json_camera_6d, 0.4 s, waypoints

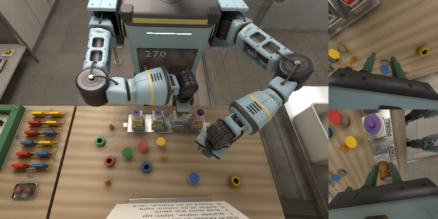R 70 7 802, -5 48 87, -2 -88 48, 33. L 174 179 747, -4 48 87, 78 57 -28, 42. Base. Camera 863, 4 -48 -88
{"right": {"position": [0.070, 0.007, 0.802], "rotation": [-0.999, -0.006, -0.048, -0.018, -0.875, 0.483], "gripper": 0.033}, "left": {"position": [0.174, 0.179, 0.747], "rotation": [0.629, -0.668, 0.397, 0.776, 0.566, -0.277], "gripper": 0.042}, "base": [0.000, 0.000, 0.000]}

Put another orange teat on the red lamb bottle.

{"right": {"position": [0.072, -0.013, 0.766], "rotation": [-0.999, -0.006, -0.047, -0.018, -0.875, 0.483], "gripper": 0.033}, "left": {"position": [0.174, 0.179, 0.747], "rotation": [0.629, -0.669, 0.397, 0.776, 0.566, -0.277], "gripper": 0.042}, "base": [0.000, 0.000, 0.000]}
